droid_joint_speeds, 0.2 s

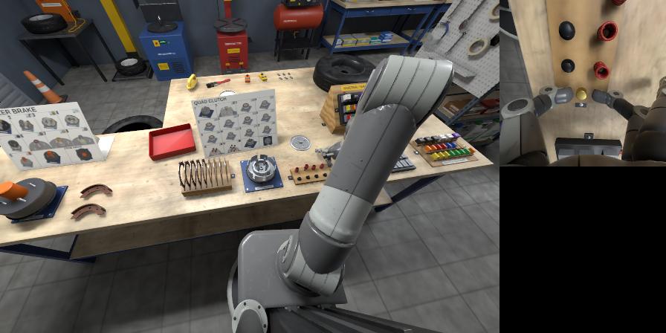R joints 26 32 -9 109 -5 46 -59, 486 -285 20, -1 0 -100, 99 12 -1, 29, tips 0 -28 158, 30 125 157, 0 25 160, -30 125 157. Torso joints 747. Camera 13 154 745, 58 -2 -82, -4 -100 0

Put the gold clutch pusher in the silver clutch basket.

[0.00, 0.01, 0.00, 0.00, 0.00, -0.01, 0.00, 0.81, 0.000, 0.000, 0.000, 0.000, 0.000, 0.000, 0.000, 0.000, 0.000, 0.000, 0.000, 0.000, 0.000]
